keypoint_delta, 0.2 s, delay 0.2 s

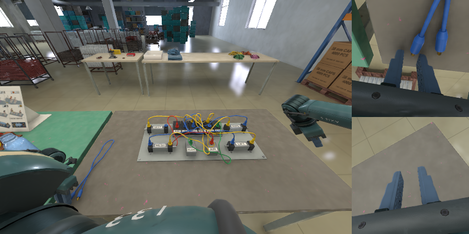R 577 383 313, 68 70 -22, -30 -1 -95, 24. L -450 567 151, -5 92 -38, 99 0 -13, 22. Base. Head 19 39. Camera 585, 0 63 78, 100 0 0

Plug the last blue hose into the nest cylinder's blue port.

R500500500501500500501500500 L503481516498497493498497493 B500500500
